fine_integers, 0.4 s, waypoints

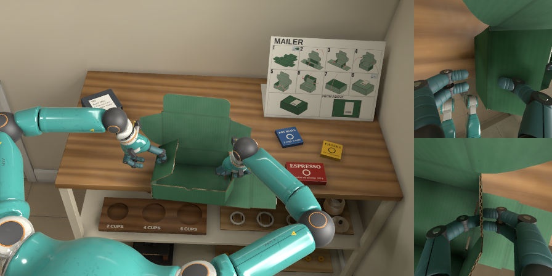R 598 -226 36, 33 16 -93, 43 -91 -1, 0, tips 0 -9 129, 12 6 131, -12 5 130. L 529 26 87, 18 -35 -92, 8 -92 37, 46, tips 0 32 131, 12 -31 131, -12 -31 130. Base. Camera -344 -314 1234, 66 12 -74, 23 -97 4
59834,-22577,3585,-29292,-6513,-5546,0,0,-916,12877,1151,593,13127,-1152,541,12997,52887,2649,8681,27524,1572,2347,4588,0,3217,13053,1152,-3085,13093,-1151,-3078,13039,0,0,0

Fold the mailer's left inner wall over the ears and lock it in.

59885,-22482,3429,-29266,-6574,-5525,0,0,509,11792,1152,-818,12107,-1152,-692,12276,53175,1274,6901,27402,1454,2344,4553,0,3154,13094,1151,-2975,13042,-1151,-2982,13035,-5,-12,-1
